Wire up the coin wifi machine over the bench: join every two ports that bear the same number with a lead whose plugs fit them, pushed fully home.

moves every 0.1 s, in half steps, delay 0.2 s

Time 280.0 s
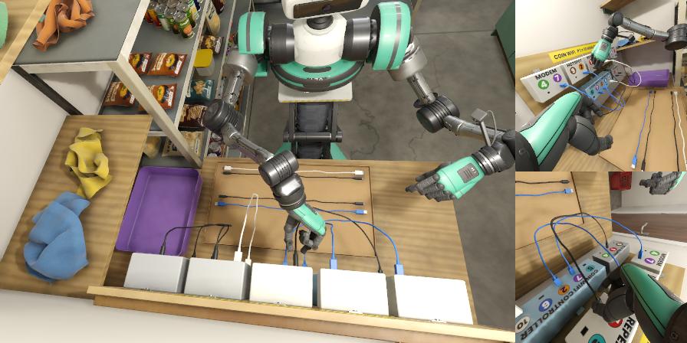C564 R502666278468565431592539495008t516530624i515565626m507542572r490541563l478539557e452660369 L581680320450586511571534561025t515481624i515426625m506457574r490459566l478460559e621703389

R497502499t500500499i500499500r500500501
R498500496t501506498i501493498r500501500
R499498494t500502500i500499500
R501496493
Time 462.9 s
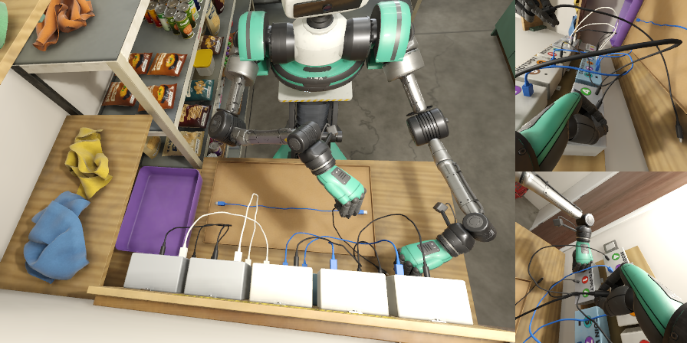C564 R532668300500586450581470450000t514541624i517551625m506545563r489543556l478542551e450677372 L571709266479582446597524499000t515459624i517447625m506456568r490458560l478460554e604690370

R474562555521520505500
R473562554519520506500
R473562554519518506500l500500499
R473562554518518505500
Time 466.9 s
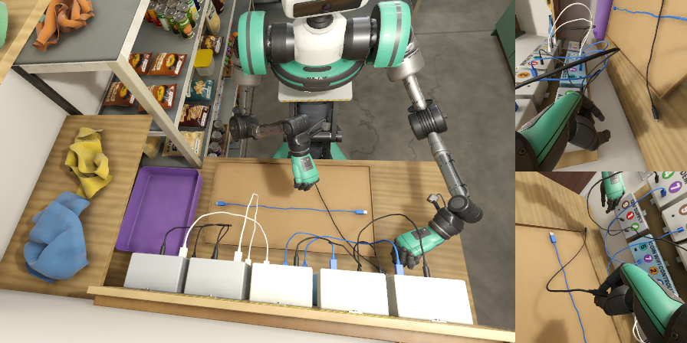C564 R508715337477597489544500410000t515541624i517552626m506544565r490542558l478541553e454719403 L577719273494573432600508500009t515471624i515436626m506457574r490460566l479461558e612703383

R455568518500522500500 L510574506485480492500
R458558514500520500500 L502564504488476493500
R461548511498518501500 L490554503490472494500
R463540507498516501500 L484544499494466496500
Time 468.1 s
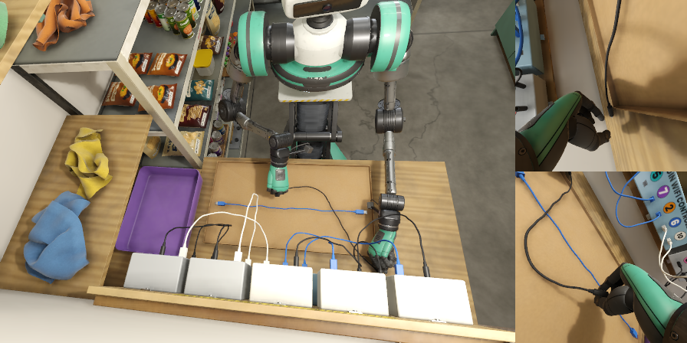C564 R485745343474597498510500400000t515541624i517552626m506544565r490542558l478541553e441724428 L574750274547558434581500558010t515471625i515435626m506456575r490460566l478461559e589724400

R495506503 L481504494503470501500e456488479
R496504502 L487502495501478502500e471490483
R498502501 L492500497500486500500e486494489
hold
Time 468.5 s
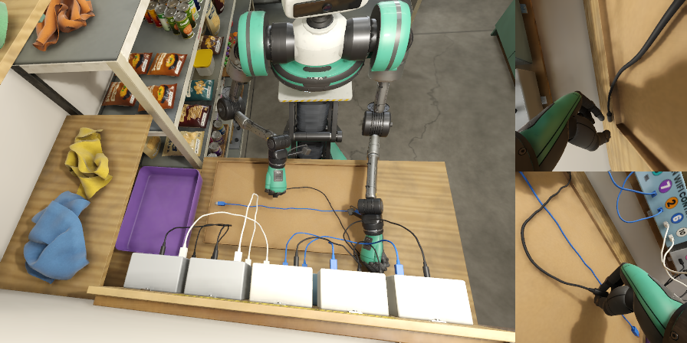C564 R483746343474597498509500400000t515541624i517552626m506544565r490542558l478541553e440724430 L570751273561560449564500577010t515471625i515435626m506456575r490460566l478461559e578723397

R500500500
hold
Ri500494498
hold
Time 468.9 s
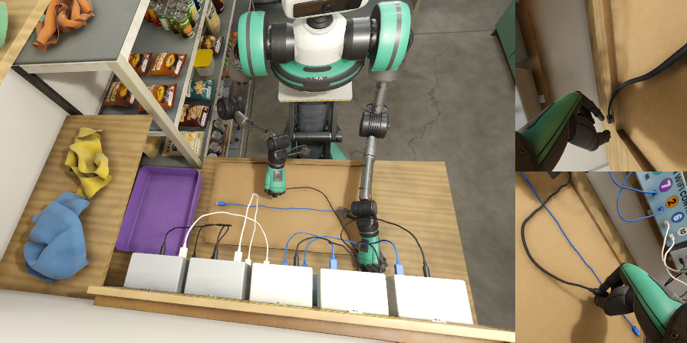C564 R483747343474597498509500400000t515541624i517552626m506544565r490542558l478541553e440724430 L569751273564560453559500581010t515471625i515435626m506456575r490460566l478461559e576722395

hold
hold
hold
L501498502
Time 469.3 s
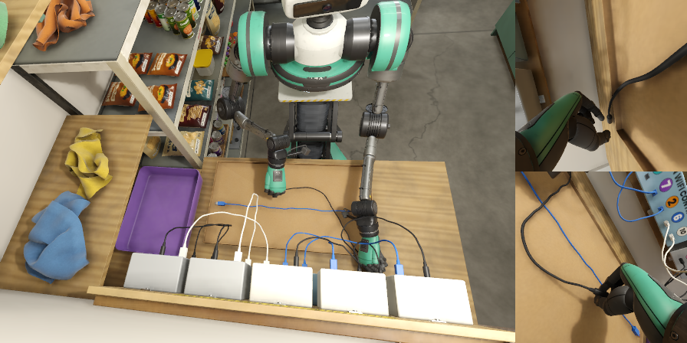C564 R483747343474597498509500400000t515541624i516552626m506544565r490542558l478541553e440724430 L569751273564560452559500580010t515471625i515435626m506456575r490460566l478461559e576722395

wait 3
L495502498501508502500e521500496
L491504495502514504500e538496492
L493506495502514504500e540494491
L494506496502512504500e530494492
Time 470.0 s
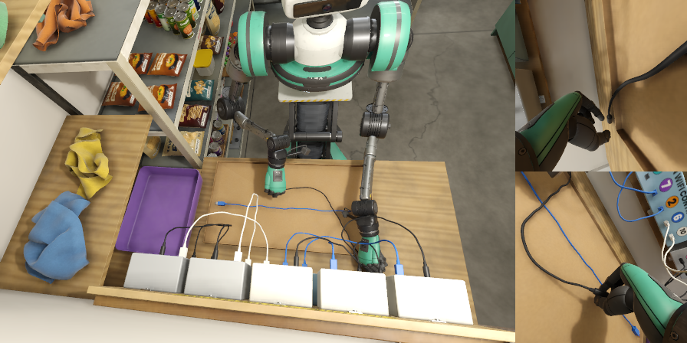C564 R483747343474597498509500400000t515541624i516552626m506544565r490542558l478541553e440724430 L569751273563560451561500579010t515471625i515435626m506456575r490460566l478461559e578722395

L495510498504510503500
L496510500e520496495
L500512500e518496496
L500514500e512498496
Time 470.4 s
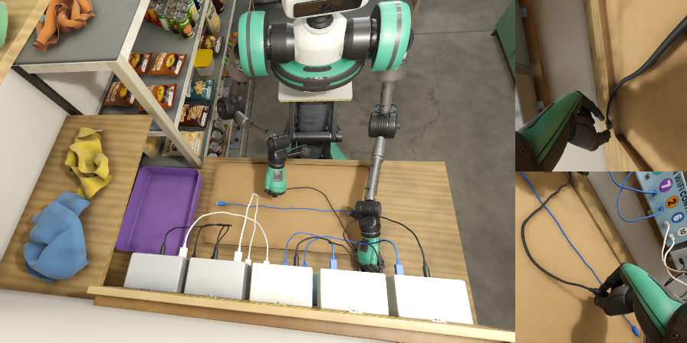C564 R483747343474597497509500400000t515541624i516552626m506544565r490542558l478541553e440724430 L567753272557563447568500573010t515471625i515435626m506456575r490460566l478461559e584721394

hold
L500502500
hold
hold
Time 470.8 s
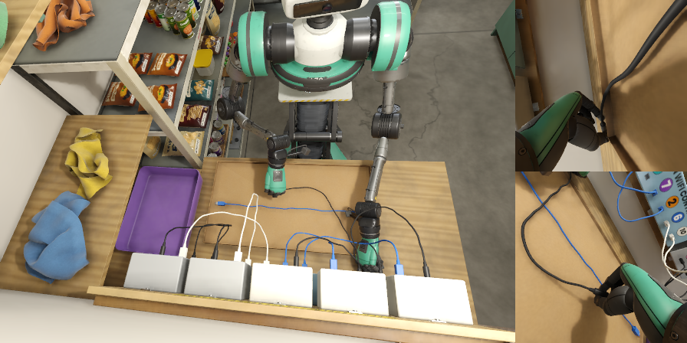C564 R483747343474597498509500400000t515541624i516552626m506544565r490542558l478541553e440724430 L567756272557563447568500573010t515471624i515435626m506456575r490460566l478461559e587720393

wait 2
Lt501495500i501505500
L500500500i501506500e512496496
Lt501494500i501506500
L502500499t500495500i500506500
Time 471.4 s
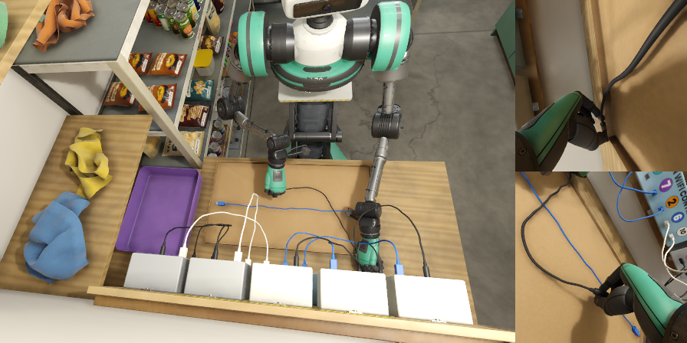C564 R483747343474597498509500400000t515541624i516552626m506544565r490542558l478541553e440724430 L567756272557563447568500573007t515469625i515437626m506456575r490460566l478461559e587720393

Lt500495500i501506500
Lt500498499i500504499
Lt501493498i501507497m500500498r500500498l501499499
Lt501494497m500500497r500500497l501500497
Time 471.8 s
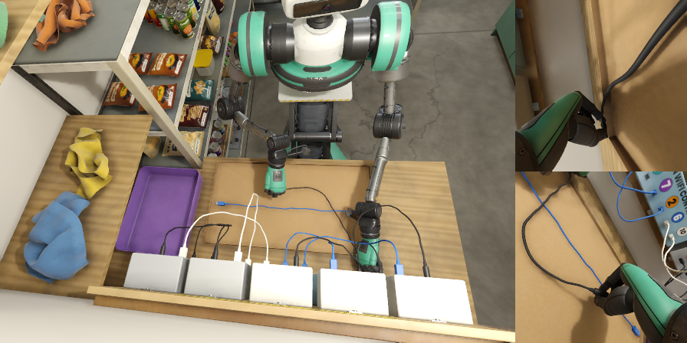C564 R483747343474597498509500400000t515541624i516552626m506544565r490542558l478541553e440724430 L567755272557563447568500573001t515465625i516442627m506456575r490460566l478461559e588720392

Lt501495498i501505498m500500497
Lm500500497r500500497l500500498
Lm500500497l500499498
Re520510513 Lm500500497r500499498
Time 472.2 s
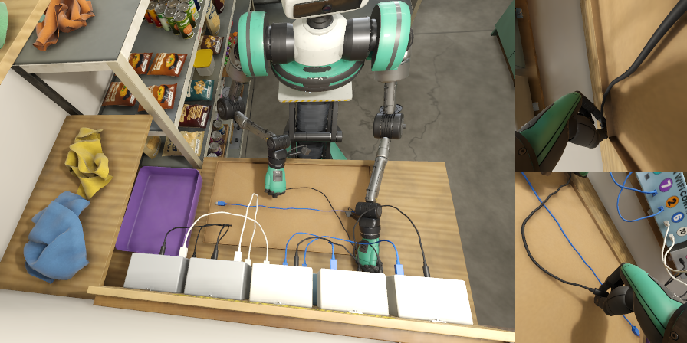C564 R483747343474597498509500400000t515541624i516552626m506544565r490542558l478541553e440724430 L567756272557563447568500573001t515465624i516442626m506456572r490460563l479461557e588720392

Re544520525
Re558524531
R501498502500500500500e560522531
R500500500e544516521
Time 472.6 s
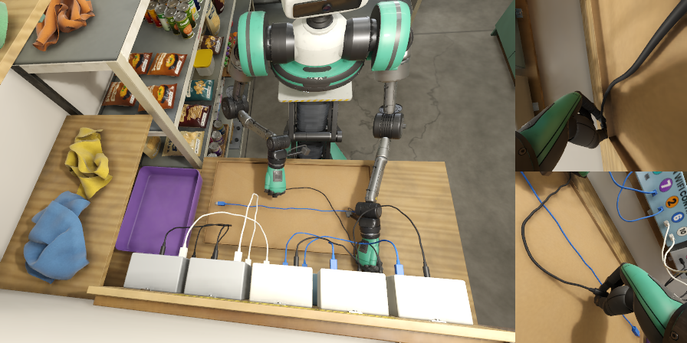C564 R483747343474597498509500400000t515541624i516552626m506544565r490542558l478541553e444726433 L567756272557563447568500573001t515465624i516443626m507456569r490459561l479460555e588720392

hold
hold
R500498500
hold
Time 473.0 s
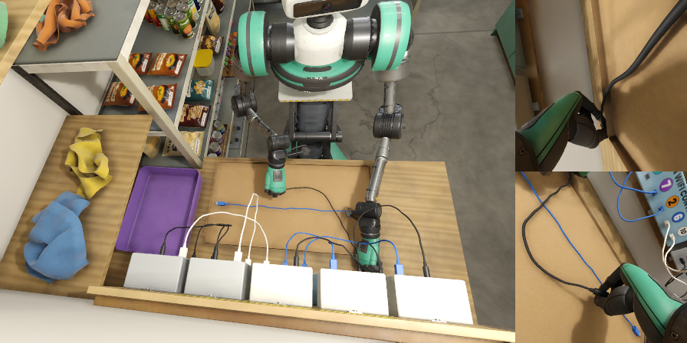C564 R483747343474597498509500400000t515541624i516552626m506544565r490542558l478541553e453729437 L567756272557563447568500573001t515465624i516443626m507456569r490459561l479460555e588720392

Rt501506498
R498500501 L498496501500502500500
R496500500 L497492504e512498501
R489500501 L496484511e515500504
R486500503 L495476516497500499500
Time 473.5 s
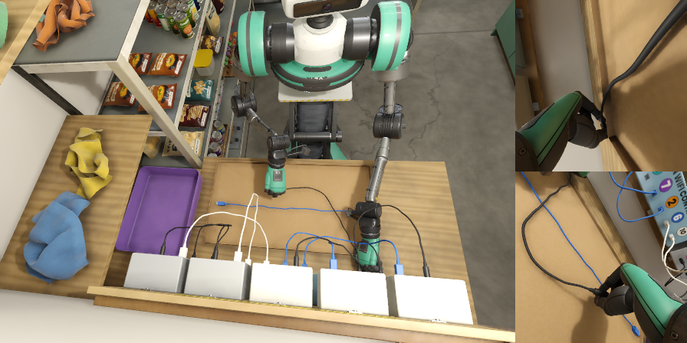C564 R483747343474597497509500400000t514541624i516552626m506544565r490542558l478541553e452729437 L567755272557563447569500573001t515465624i516443626m507456569r490459561l479460555e589720392

R477500503500502500500 L495476531
R469500504 L494478547499498498500
R462502503500504500500 L496484564499496498500t500495499m500500499r500499499
R454502503500506500500 L499488574499494498500t500494498i501506498l500500499
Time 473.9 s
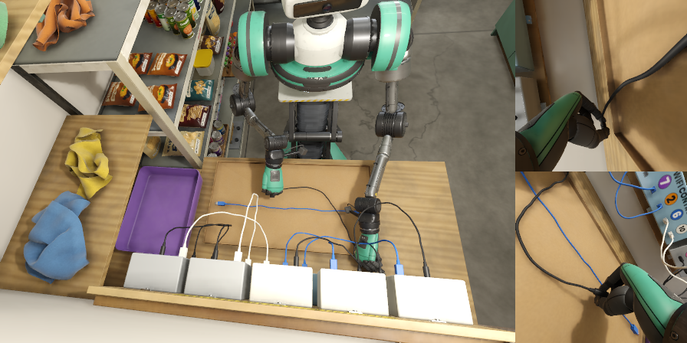C564 R480747343474597498509500400000t514541624i516552626m506544565r490542558l478541553e451729438 L566751276557562446569500572001t515465624i516443626m507456569r490459561l479460555e591721395

R452500502500506500500 L500492580500494500500t500493498i501507498m500500498r500499498
R452500502500506500500 L498492581500494500500t500492498m500500497r499499498l500499498
R450500503500506500500 L497492580500490500500t501491497i501508497r499499497
R445500503500506500500 L493494577503484501500t501490497i501510497m500500497l500499498
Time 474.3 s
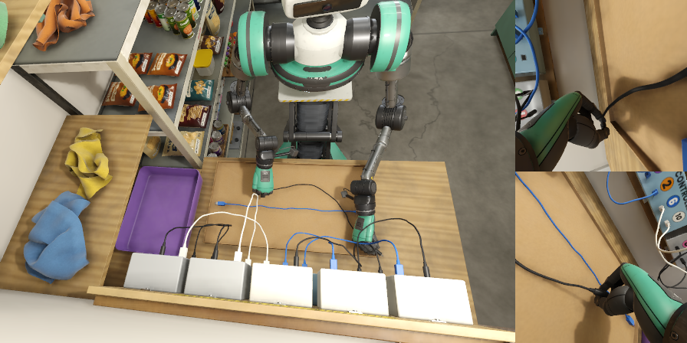C564 R471747344474597499506500400000t514541624i516552626m506544565r490542558l478541553e447728441 L565749291558562447567501574001t515465624i516443625m507456568r490458560l479460554e595726407

R441502502500508500500 L489496572504476503500r500499498l500499498e485512541
R436502502500508500500 L485496570504468503500m500499498r500499498e482508527
R432502502501508502500 L485496568504464503500e483506511
R429502502501508502500 L482496567503462505500e488502499
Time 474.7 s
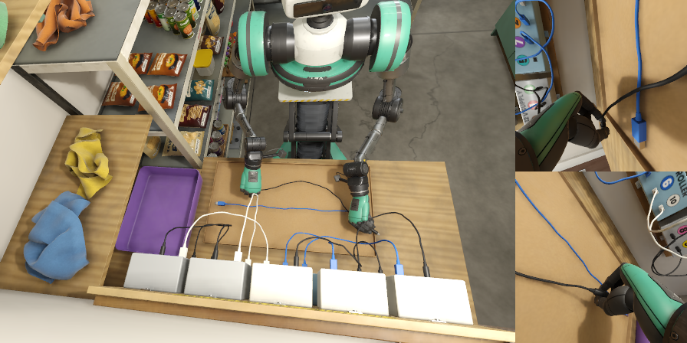C564 R459748344475597500501500400000t514541624i516552626m506544565r490542558l478541553e442726444 L564747308563563454558501581000t515465624i516443626m507456564r490457557l478459552e594729418

R430502503500508500500 L480500563503460505500e492500488
R435502503500508500500 L483502560504460503500e490498480
R444506503498506501500 L483508551504464503500e489498478
R453510503 L485516541501470502500e480500487
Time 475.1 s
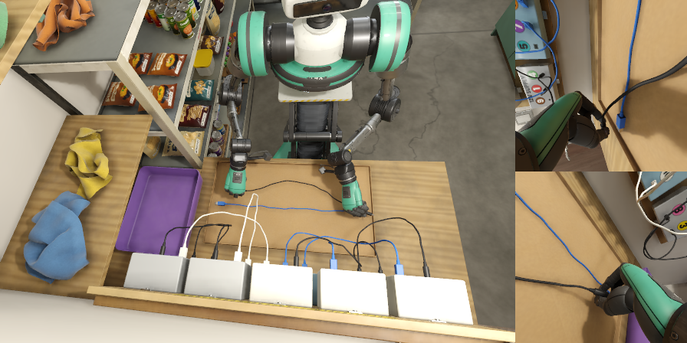C564 R445748345474597502495500400000t514541624i516552626m506544565r490542558l478541553e438723447 L561747323570566473535501594001t515465624i516443626m507455563r490457556l478458551e592730419

R465512502500502500500 L487520529500478500500e477502498
R479514502 L491524518502484499500t501493498i501507497
R487514502 L495520509t501496499i501504498m500501501r500501501
R494510501 L499514503m500501502r500501502l501501502
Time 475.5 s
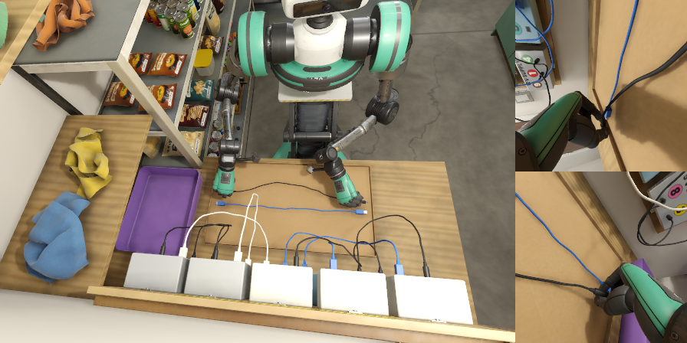C564 R434750345474597502492500400000t514541624i516552626m506544565r490542558l478541553e435722450 L558750332573567489514501599001t515465624i516443626m507455563r490457556l478458551e589730417

R500504500 L500508500m500501503r500501503
Lt500496499l501501503
Lm500500502
R500500500
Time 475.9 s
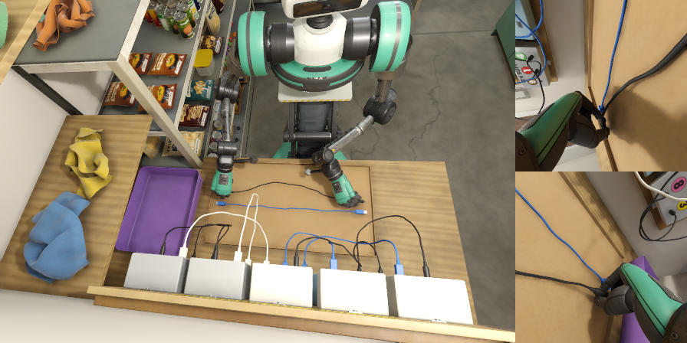C564 R432752345474597502492500400000t514541624i516552626m506544565r490542558l478541553e435721451 L558753334574567492511500599001t515465624i516442625m507456565r490458558l479459552e587730417

hold
Rt502506498
Rt502505498 Li500504499r500501501
Rt501502499i501497499 Lt500498500i500502500r500501500
Rt500499500i500501500 Lt500501500i500499500r500500499
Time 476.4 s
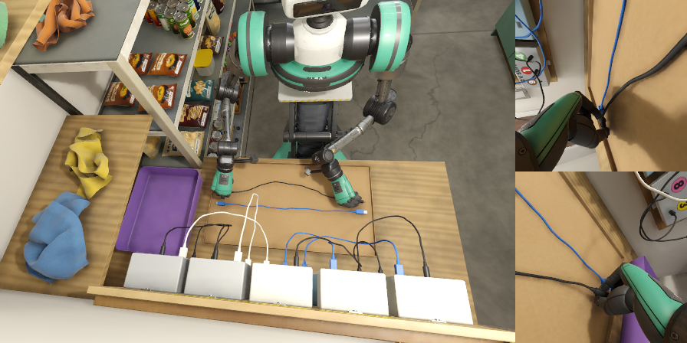C564 R433752345474597502492500400000t514541624i516552626m506544565r490542558l478541553e435721451 L558753334574567492511500599001t515465624i516442625m507456567r490458560l479459554e587730417

Lr500499499
Rt500499500i499502500 Lt500502500i500498500
Rt500498500i499503500 Lt500502500i500498500
Rt500496500i499505500 Lt500503500i500497500
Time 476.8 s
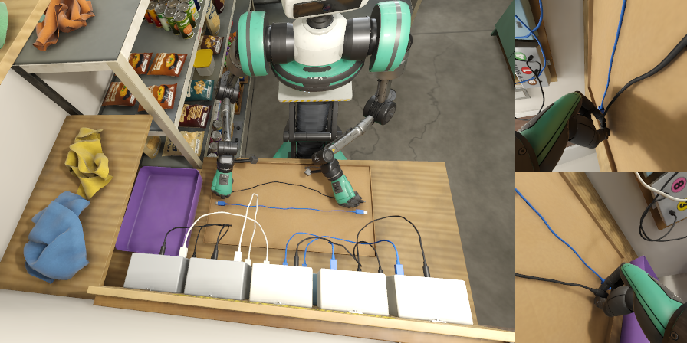C564 R433752345474597502492500400000t514540624i517553626m506544565r490542558l478541553e435721451 L558753334574567492511500599003t515466624i516441625m507456567r490458559l479459554e587730417

Rt501490500i499512499m500500502r500500502l501499502 Lt500502500m500500502r500501502l500500501
Ri499514499l501499504 Li499498500m500501503r500500502l500500502
Rm500498505r500498506l500499503 Li499498500m500501505r500500503
Ri499503501l500500503 Lr500500502l500500502
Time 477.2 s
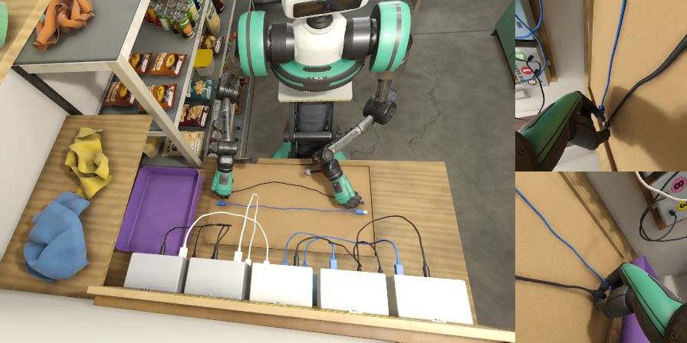C564 R433752345474597502492500400000t514536624i516557625m506544566r490542558l478541553e435721451 L558753334574567492511500599007t515469624i516439625m507456568r490458560l479459554e587730417

Ri499498501m500499504r500499505l500500502 Lr500500502
Ri500497501r500500502 Lm499500502r500500502l500500502
Ri500497500m500500502r500500502l500500502
Rm500501502
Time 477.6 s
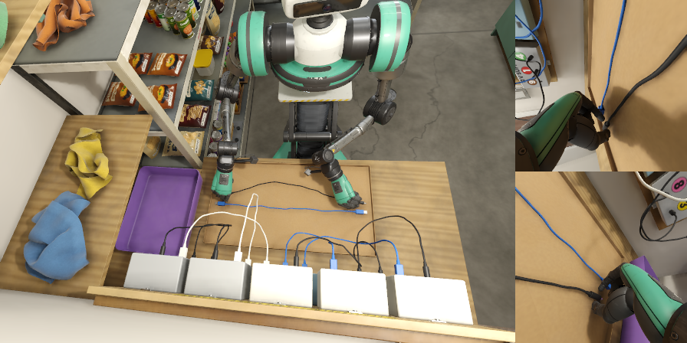C564 R433752345474597502492500400010t515529624i515567625m506542571r490540564l478540557e435721451 L558753334574567492511500599008t515469624i515437625m507457572r490458563l478460557e587730417

Ri500498500 Lr500501501l500501501
Rl501499501
R500494500502500508500m500501501 L500494500501500502500r500501501
R502488499501500520500 L500484500r500501501l501501501
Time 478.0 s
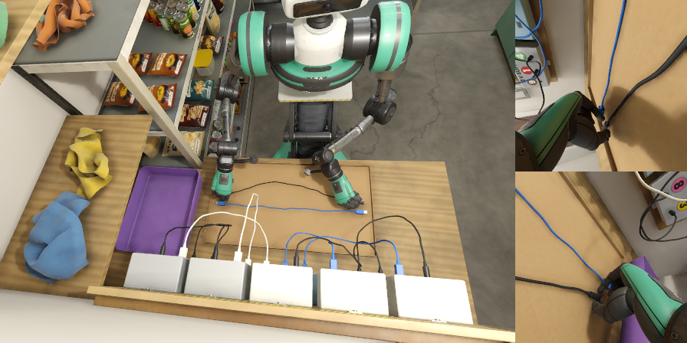C564 R433752345474597502492500400010t515529624i515565626m506543573r490540566l478540559e435721451 L558753334574567492511500599008t515469624i515437625m506457574r490458564l478460558e587730417

R504482498502500530500 L500478500499500503500
R504482500504500536500i500499500 L502478499500500504500
R504484500503500538500t500501500i500497499 L503480501500500504500
R504486500504500540500t500499501i500499500 L500482500500500504500
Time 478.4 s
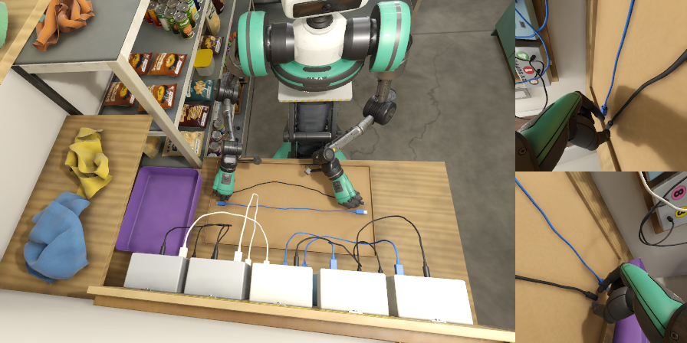C564 R432750345462593503492500400010t515529624i515564626m507544574r490540566l479539560e435722449 L558750334573568492511500599008t515469624i515437625m506457574r490460566l479461560e587730417

R504492500503498538500t500501501i500501500 L500488500
R504496500503498534500t500501500i500501500 L500492500502498504500
R502500499503500523500
R500498500501500511500 L500498500
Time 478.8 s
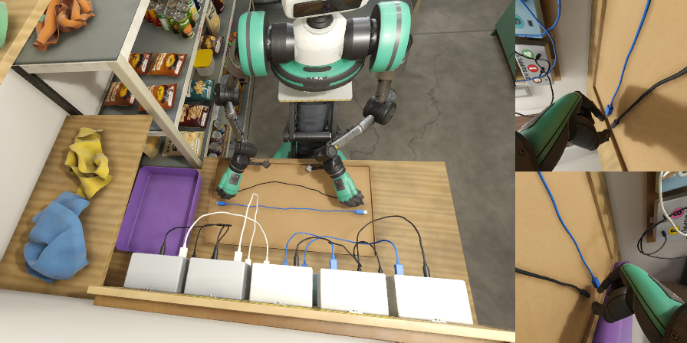C564 R432747345438578505492500400010t515529625i515563626m507544574r490540566l479539560e435722445 L558747333571570492511500599008t515469624i515437625m506457574r490460566l479461560e587730417

R500500500
hold
hold
R508504503500490500500 L501506502498512501500
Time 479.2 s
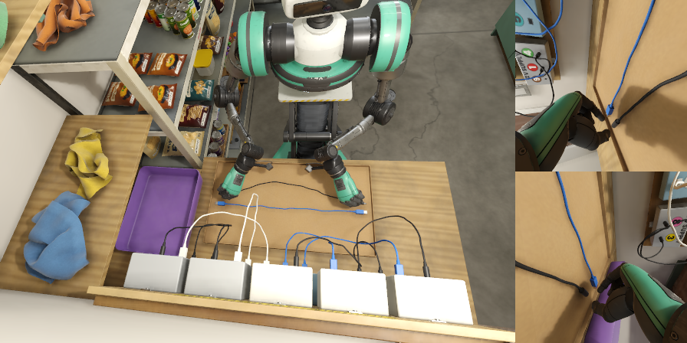C564 R432746345430571506492500400008t515530624i515563625m507544574r490540566l479539560e435722444 L558747334570571493510500600008t515469624i515437625m506457574r490460566l479461560e587730417

R514510506500478500500 L502514504498522501500
R517512507500474500500 L504518503500522500500
R514512506500478500500 L503516501499518498500
R511512504500482500500 L500516500500512500500
